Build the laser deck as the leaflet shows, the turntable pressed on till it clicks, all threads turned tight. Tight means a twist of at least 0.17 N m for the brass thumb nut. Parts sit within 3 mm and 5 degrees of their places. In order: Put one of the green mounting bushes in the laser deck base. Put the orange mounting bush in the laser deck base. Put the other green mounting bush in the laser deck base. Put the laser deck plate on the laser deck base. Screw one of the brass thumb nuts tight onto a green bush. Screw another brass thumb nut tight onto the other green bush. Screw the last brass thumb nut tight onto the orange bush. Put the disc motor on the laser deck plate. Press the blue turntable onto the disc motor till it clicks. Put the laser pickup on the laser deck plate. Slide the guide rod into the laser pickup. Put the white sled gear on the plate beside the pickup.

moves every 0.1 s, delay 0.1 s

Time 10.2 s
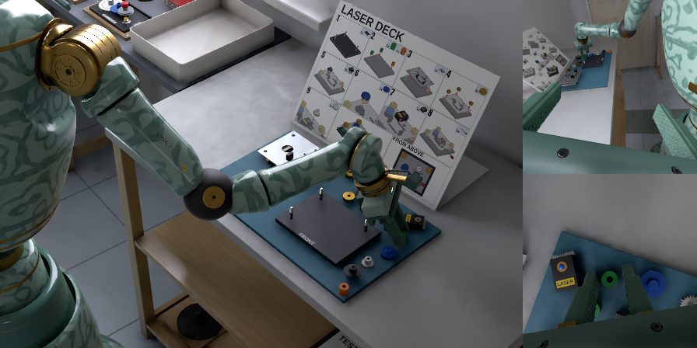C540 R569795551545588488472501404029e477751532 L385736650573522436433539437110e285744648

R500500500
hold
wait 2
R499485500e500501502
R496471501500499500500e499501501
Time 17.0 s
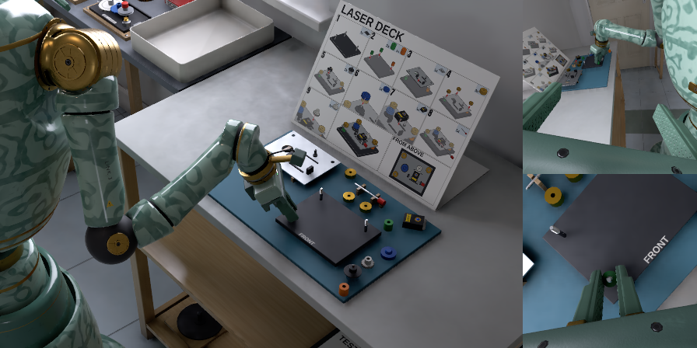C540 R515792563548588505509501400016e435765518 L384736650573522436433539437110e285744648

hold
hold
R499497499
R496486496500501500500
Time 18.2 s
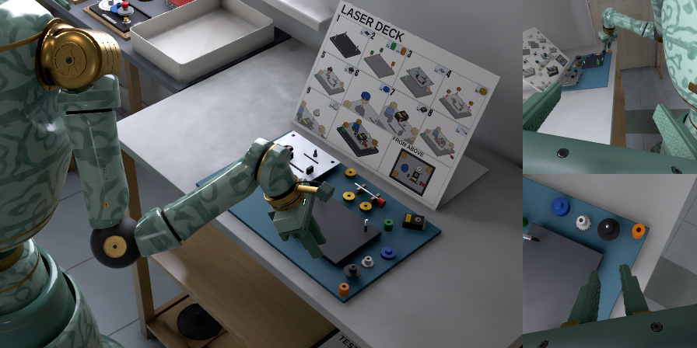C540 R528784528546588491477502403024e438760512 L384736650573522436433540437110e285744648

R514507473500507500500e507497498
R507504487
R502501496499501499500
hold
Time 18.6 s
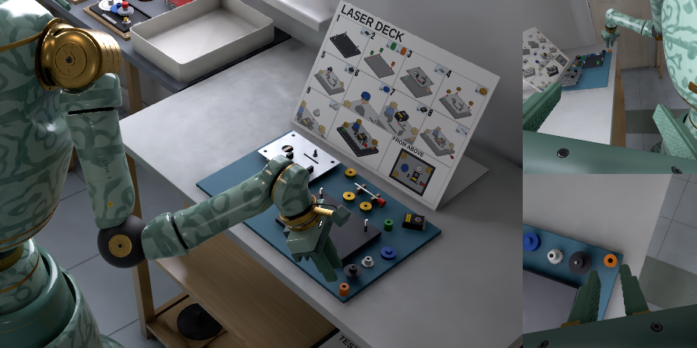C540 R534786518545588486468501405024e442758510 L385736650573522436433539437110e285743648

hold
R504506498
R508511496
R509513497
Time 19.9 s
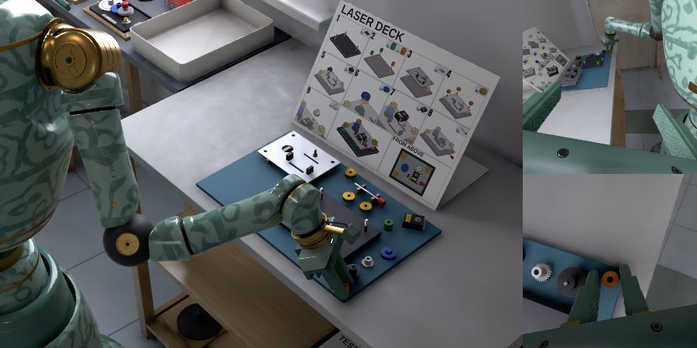C540 R539795516546588485468501405024e444758511 L385736650573522436433539437110e285743648

hold
hold
hold
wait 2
R500486501
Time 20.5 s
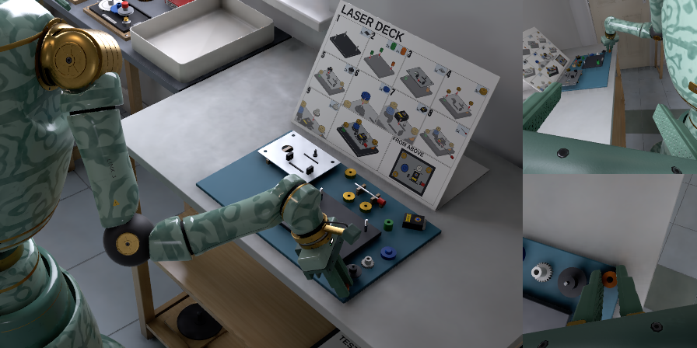C540 R539795516546588485468501405017e444758511 L385736650573522436433539437110e285743648

R501473505500499500500e507498499
R507473519500495500500e514498503
R513479534500492500500e521498507
R517485546500489500500e526497511
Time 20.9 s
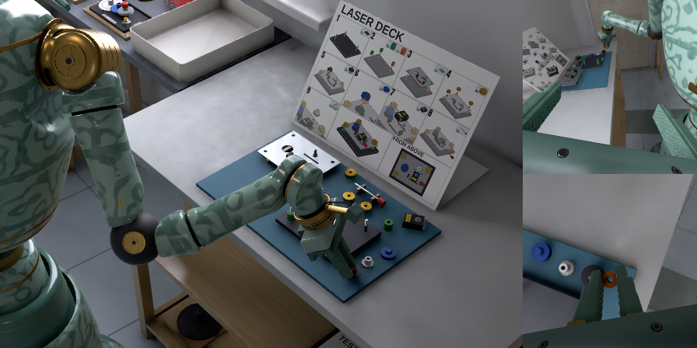C540 R541786522547587487473501404017e447758511 L384736650573522436433539437110e285744648

R519490553500487500500e528497515
R520492554501487500500e529496517
R518493550501487500500e527495516
R513498537501490500500
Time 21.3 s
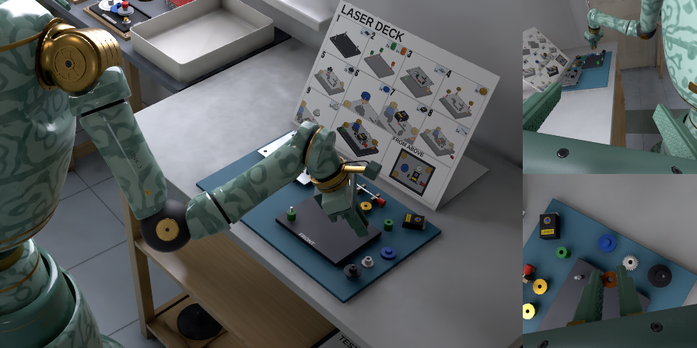C540 R550781547548588497494501400017e462756519 L385736650573522436433539437110e285743648

R508503523501494500500
R504504511
hold
hold
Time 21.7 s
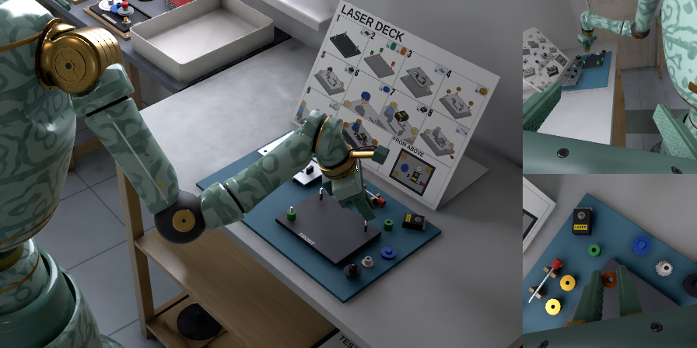C540 R552783554548588501499501400017e465755521 L385736650573522435433539437110e285743648

R499500499
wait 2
R500500500
R500501500
R500502500
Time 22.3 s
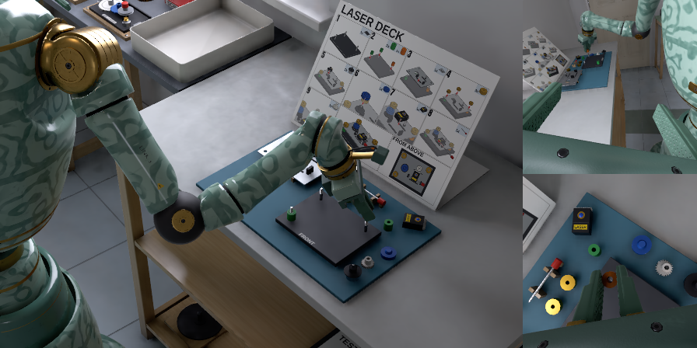C540 R552783554548588501499501400017e465755521 L385736650573522435433539437110e285743648

R500504500
R499505500
R499505500
R500505500
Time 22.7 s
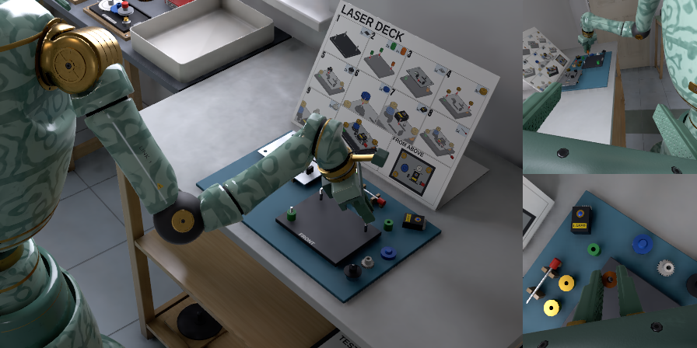C540 R552785554548588501499501400017e464755521 L385736650573522435433539437110e285743648

R500505500
R500505500
R500505500
R500505500
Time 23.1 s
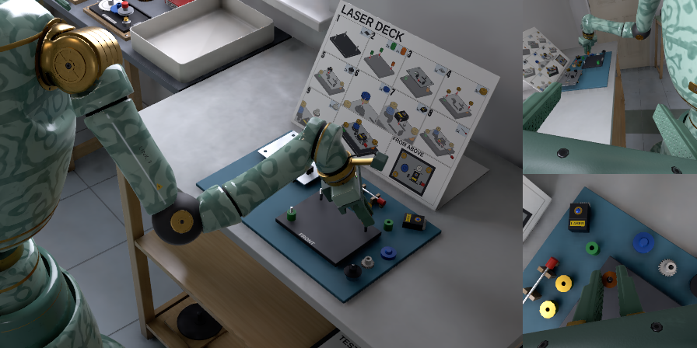C540 R552787554548588501499501400017e464756521 L385736650573522435433539437110e285743648

R500505500
R500506500
R500500500500500500500
hold
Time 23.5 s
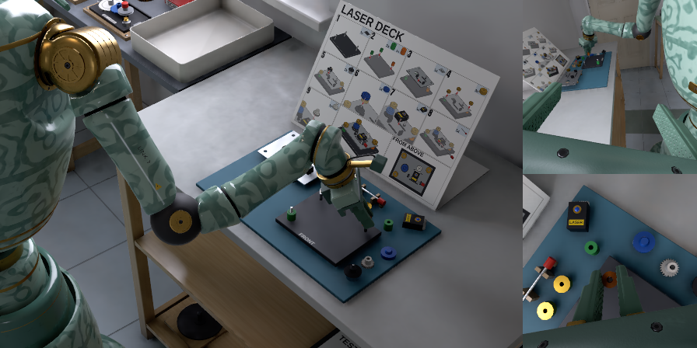C540 R552788554549587501499501400017e463756521 L384736650573522436433540437110e285743648

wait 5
R500501500
R501501500
R501502500
R501502501
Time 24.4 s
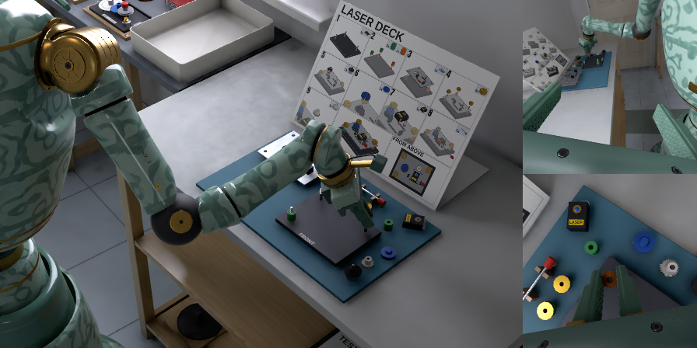C540 R552788554548587500499501400017e464756521 L384736650573522435433540437110e285743648

R500502501
R499502501
hold
R498502500
R498502499
R499502498
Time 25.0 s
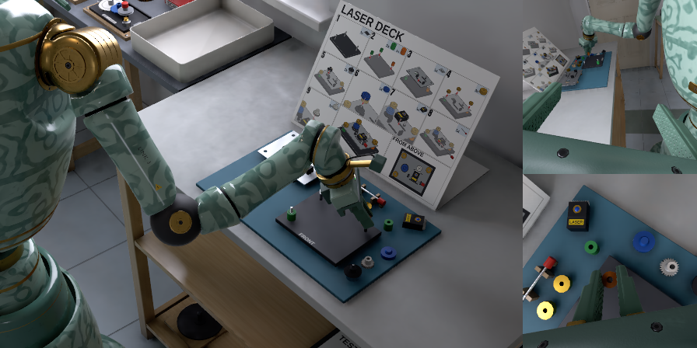C540 R552788554549587500499501400017e463756521 L385736650573522435433539437110e285743648

R500502498
R501502499
R502502499
R502502500
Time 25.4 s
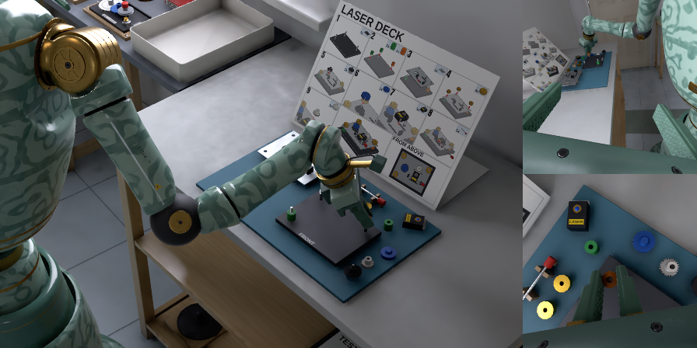C540 R552788554548587501499501400017e463756521 L384736650573522436433539437110e285743648

R501502501
R500503501
R499505500
R500505500
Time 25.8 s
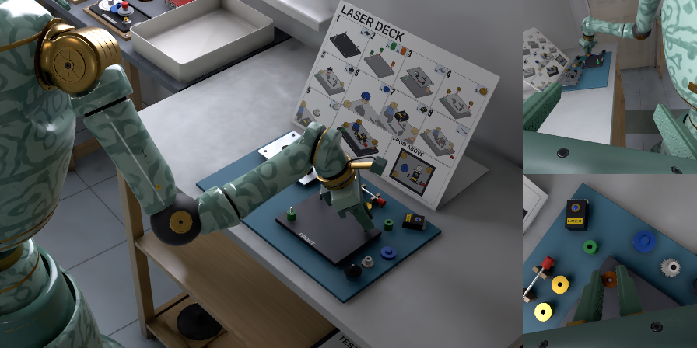C540 R552790554548588501499501400017e463756521 L385736650573522435433539437110e285743648

R500504500
R500504500
R500505500
R500505500
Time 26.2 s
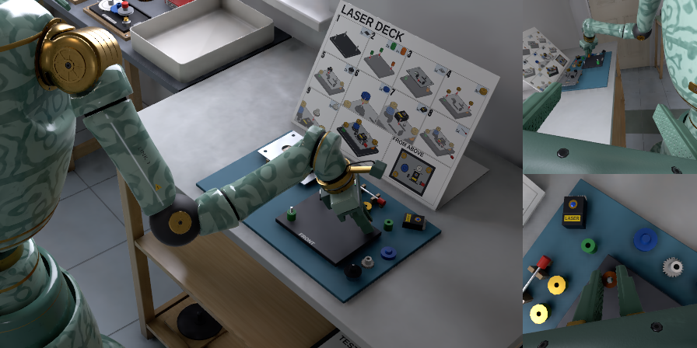C540 R552792554548588501499501400017e463756521 L385736650573522436433539437110e285743648

R500503500
R500502500
hold
hold
R500500500500500500500
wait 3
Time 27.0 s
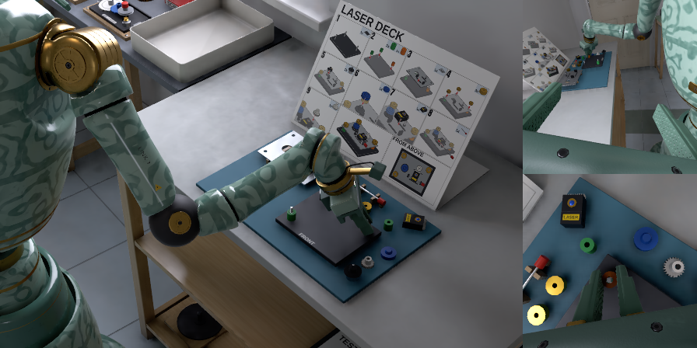C540 R552792554549587500499501400017e463756521 L385736650573522435433539437110e285743648

R500500500500500500510
hold
hold
hold
R500498499
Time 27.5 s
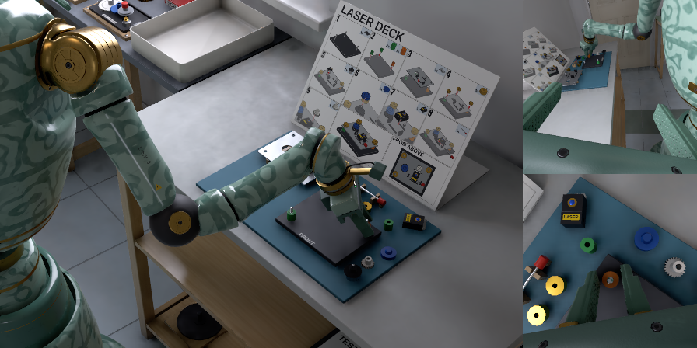C540 R552793554549587500499501400027e463756521 L385736650573522436433539437110e285743648

R497487500
R495475501500499501503
R505473507500498501500
R519479513500497500500
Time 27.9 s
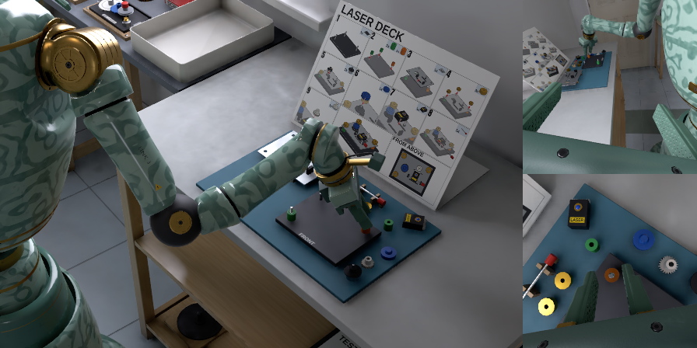C540 R551786554548588501500501400030e463755520 L384736650573522435433539437110e285743648

R520496512500497500500
R513511507
R506511502
hold
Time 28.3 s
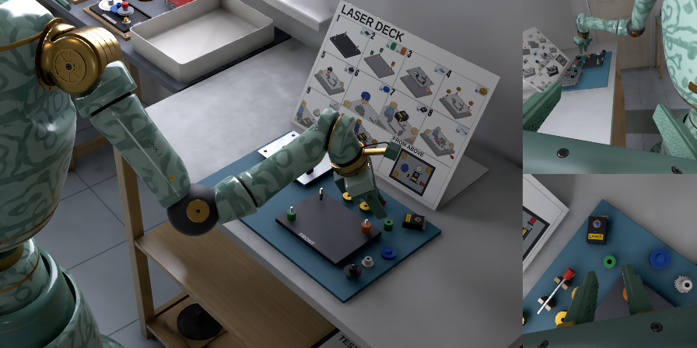C540 R559786559548588502503501400030e471752523 L385736650573522436433539437110e285743648

hold
R503506500
R507513500e502502506
R508515500
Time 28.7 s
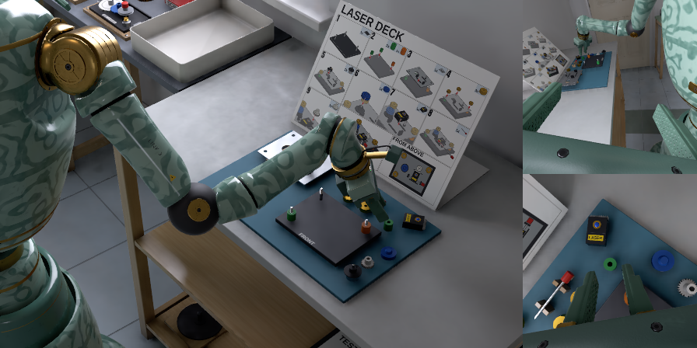C540 R560788559548588502503501400030e471752524 L384736650573522436433539437110e285743648

R507514500
R506512500
R506509499
R504507500
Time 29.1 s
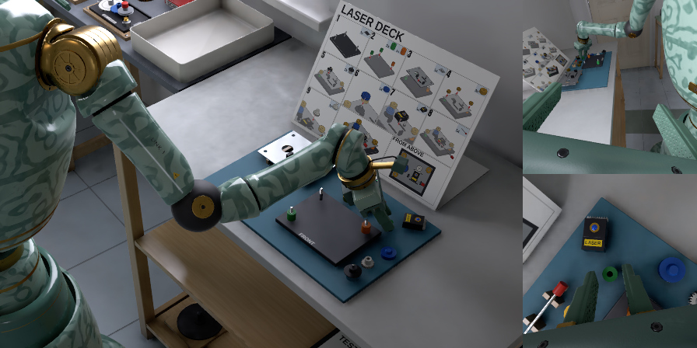C540 R563794559548588502503501400030e472752526 L385736650573522436433539437110e285744648

R502504500
R501502500
hold
hold
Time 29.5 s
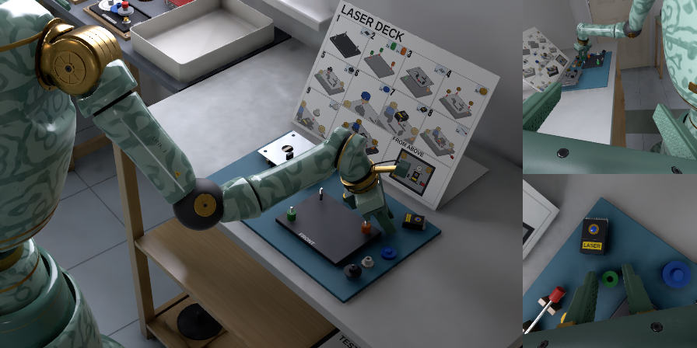C540 R564796559548588502504501400030e473752527 L385736650573522436433539437110e285744648

R500499499500500500470
hold
hold
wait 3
R497488502
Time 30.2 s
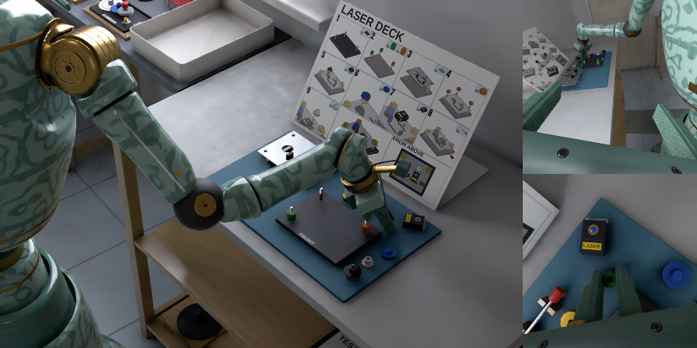C540 R564795559548588502504501400016e473752527 L385736650573522435433539437110e285744648

R492478504500499500500
R479479511500496500500e490505496
R465484519500494500500e482511495
R457486524500494500500e480512494
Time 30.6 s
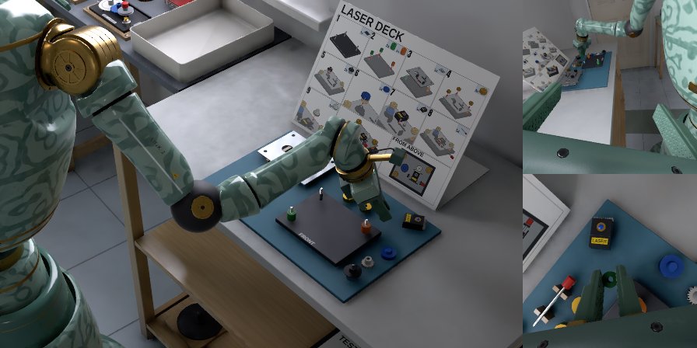C540 R559789562548588504506501400016e471753525 L385736650573522435433539437110e285743648

R455488525500493501500e481511495
R456489525501492501500e482509497
R459490523500493501500e484508498
R470496516500495501500
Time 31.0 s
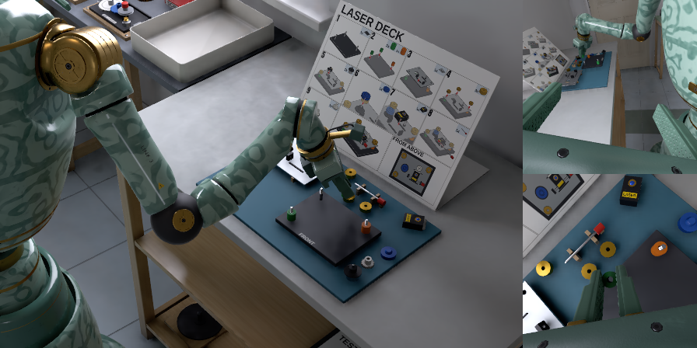C540 R540783572548587509516501401016e462757523 L385736650573522435433539437110e285743648

R482502510
R491504505
R497503502500499500500
hold
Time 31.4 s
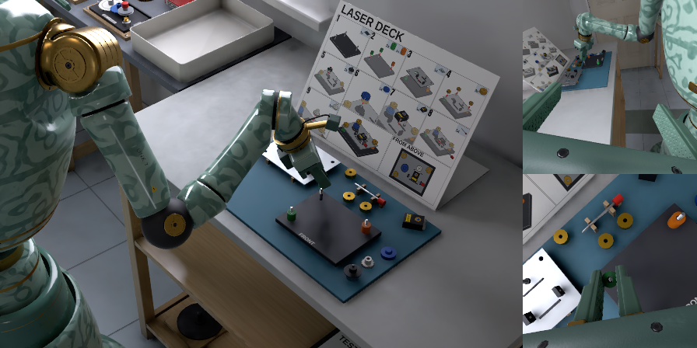C540 R531782577547588511520501402016e458759522 L385736650573522435433539437110e285743648

hold
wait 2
R500502500
R500504500
R500504500
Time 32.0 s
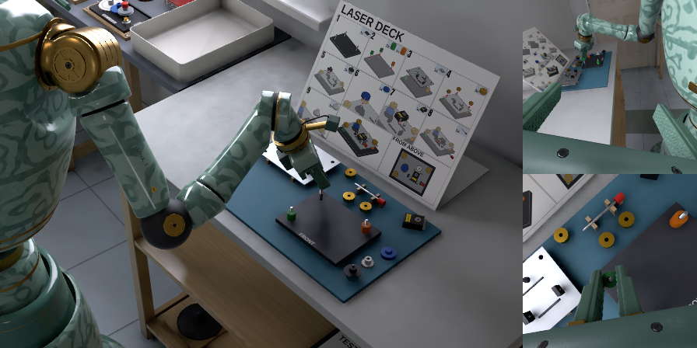C540 R531783577547588511521501402016e458759522 L385736650573522436433539437110e285743648

R500504500
R500505500
R500506500
R499506500
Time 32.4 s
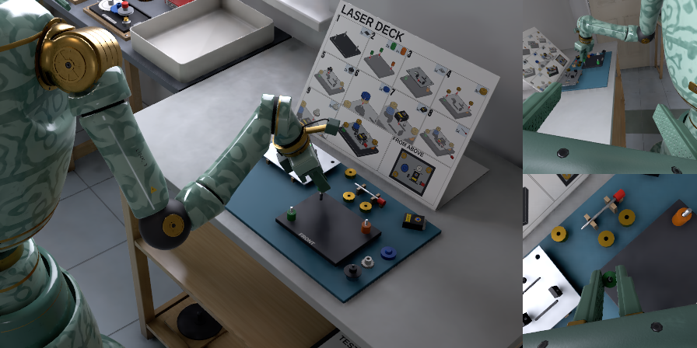C540 R531785577547588511521501402016e458760522 L385736650573522436433539437110e285743648

R499505500
R500505500
R500505500
R500506500
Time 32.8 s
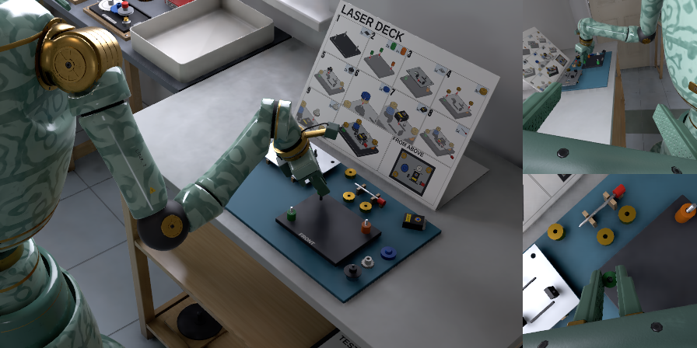C540 R531788577547587511521501402016e457760522 L384736650573522435433539437110e285743648

R500500500500500500500
hold
hold
hold
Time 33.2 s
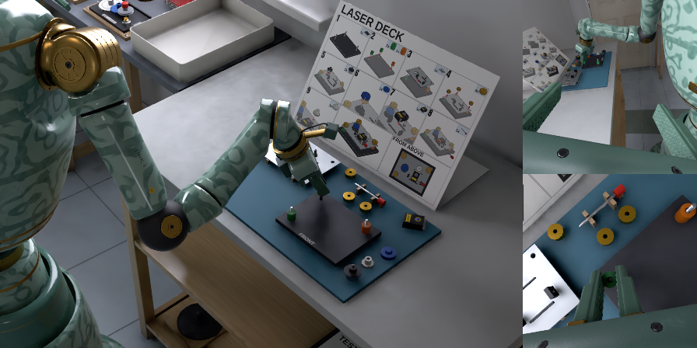C540 R531788577547587511521501402016e457760521 L385736650573522435433539437110e285743648

hold
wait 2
R501501500
R502501500
R502502500
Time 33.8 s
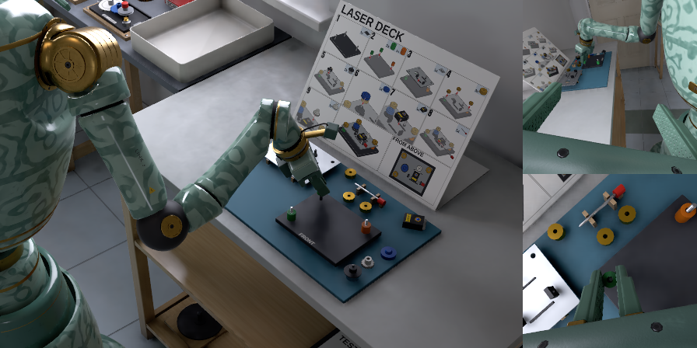C540 R531788577547587511521501402016e457760521 L384736650573522435433540437110e285743648

R501502501
R501502501500500500500
R500502501
R499502500
R499502499
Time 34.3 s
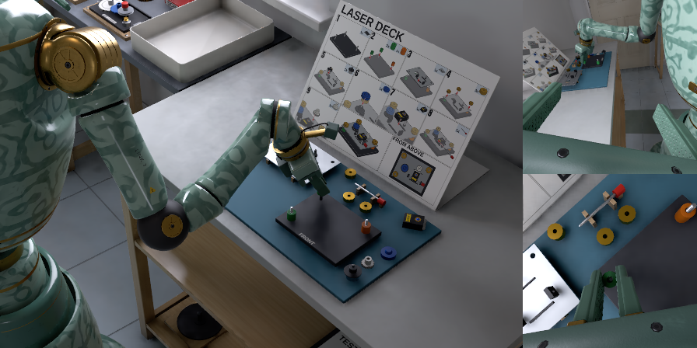C540 R531788577547587511521500402016e457760521 L384736650573522435433539437110e285743648

hold
R500502498
R501502498
R502502499
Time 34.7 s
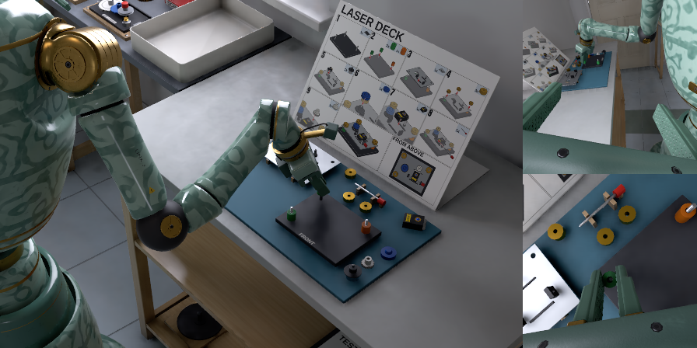C540 R531788577547587511521501402016e457760521 L384736650573522436433539437110e285743648

hold
R502499501
R501501501
R500503501
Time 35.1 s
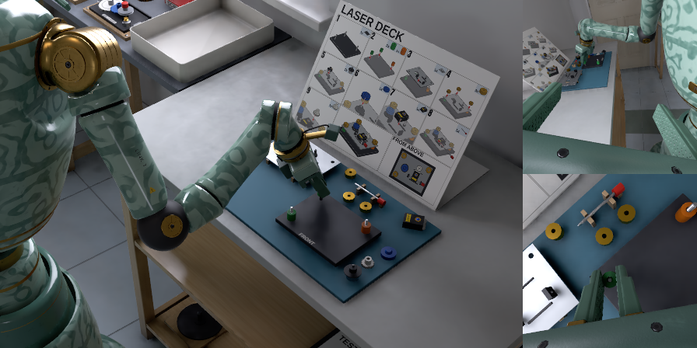C540 R531788577547588511521501402016e457759521 L384736650573522435433540437110e285743648

R500505500
R500505500
R500505500
R500505500
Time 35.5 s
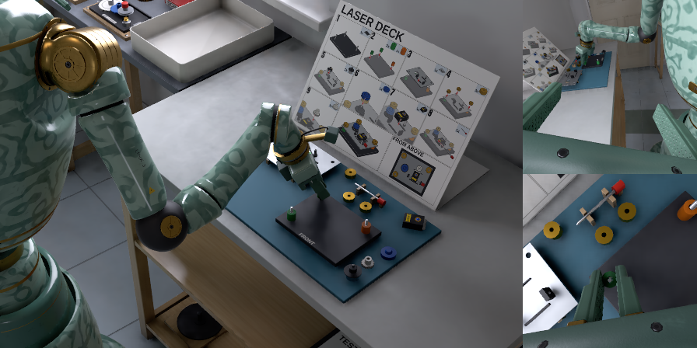C540 R531790577547587511521501402016e456760521 L385736650573522435433539437110e285743648

R500506500
R500506500
hold
R500503500
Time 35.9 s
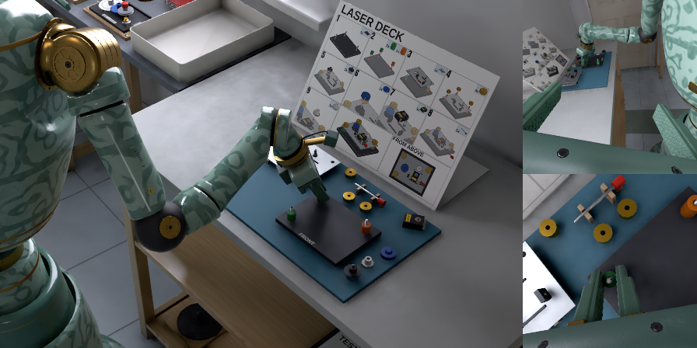C540 R531792577547587511521501402016e456760521 L384736650573522436433540437110e285743648

hold
hold
R500502500
R500500500500500501511
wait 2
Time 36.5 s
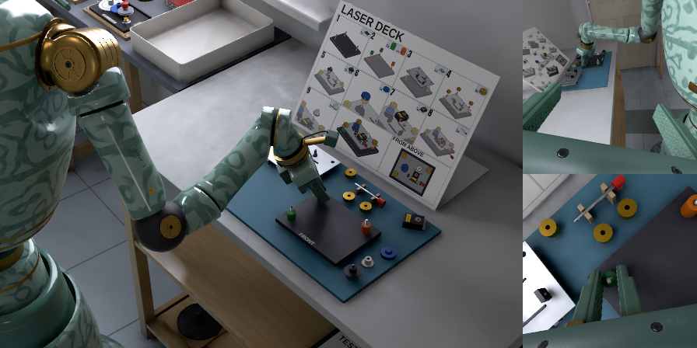C540 R531792577547588511521501402027e456760521 L385736650573522436433539437110e285743648

hold
R499498500
R494490501500499500500e497501500
R488481504500496500540e498500499
R482480519500487500540e504497499
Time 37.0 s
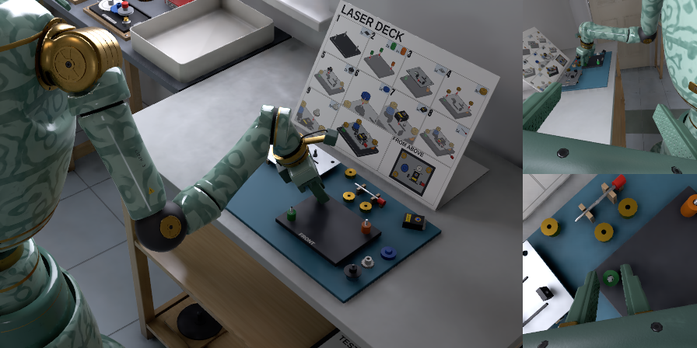C540 R530791577547588511522501402027e456760521 L385736650573522436433539437110e285743648

R479484535499477501540e512495501
R478487543499473502519
R479490543499473502500
R486495533500480501500
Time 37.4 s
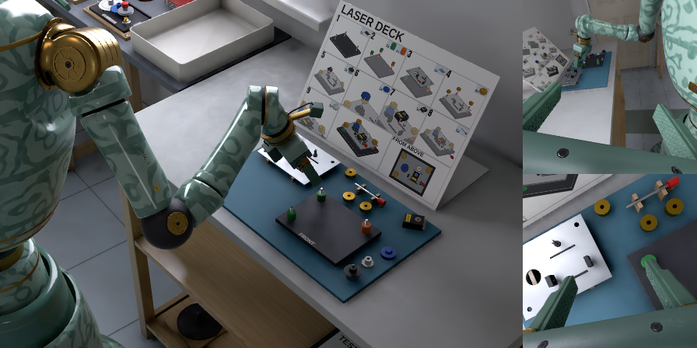C540 R521783590541588523549500413082e460758521 L385736650573522435433539437110e285743648

R492500521501488501500
R497502510500494500500
R499500503500498500500
hold
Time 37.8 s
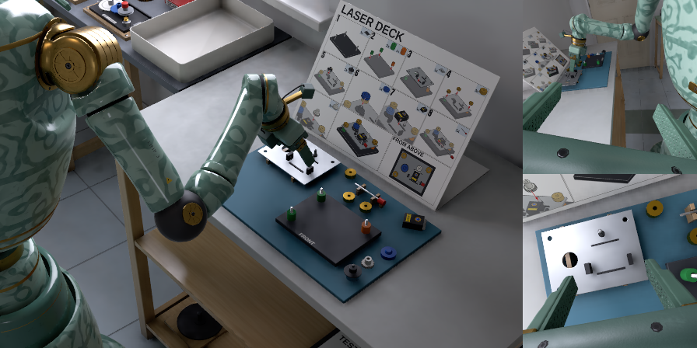C540 R517782601535589531566500425082e465756524 L385736650573522435433539437110e285743648

hold
R502507502e496504504
R504514504e495506506
R505516504e497505505
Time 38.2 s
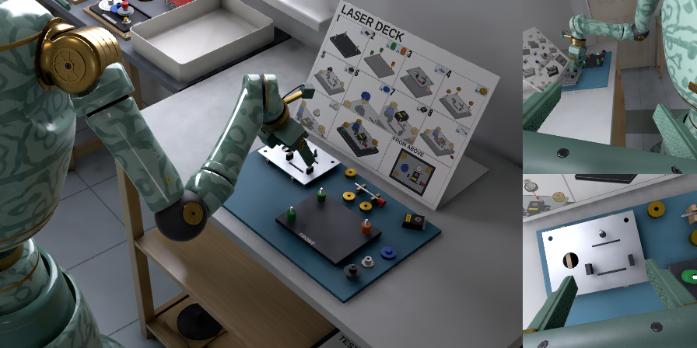C540 R517783601534589531566501425082e464757525 L385736650573522436433539437110e285743648

R505514505e499504505
R504512504e499503505
R504510503e499502504
R503506502e499501503
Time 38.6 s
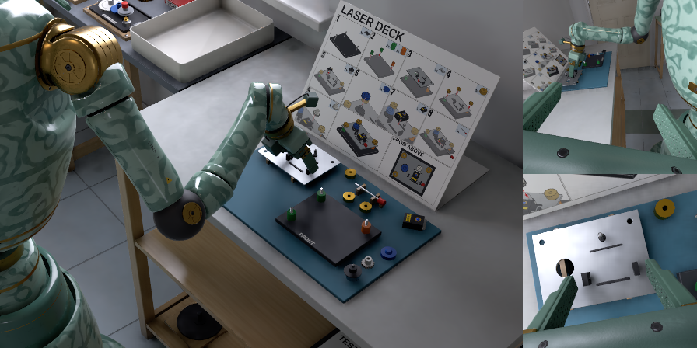C540 R519790603534589531566500425082e464759527 L385736650573522436433539437110e285743648

R502504501e499501502
hold
hold
R500499500500500500460
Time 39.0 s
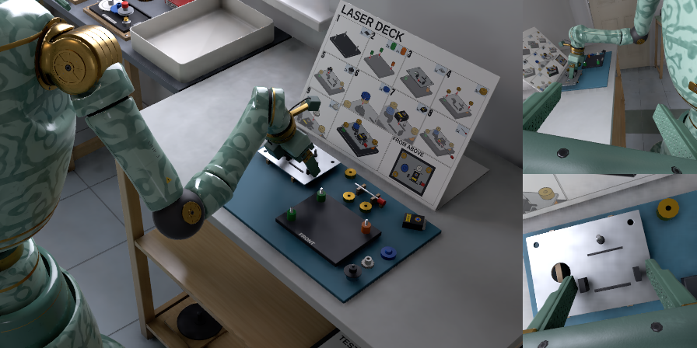C540 R520792604534589531566501425082e463759528 L385736650573522435433539437110e285743648

R500500500500500500460
R499500500500500500460
R499500500500500500490
R500500500500500500490
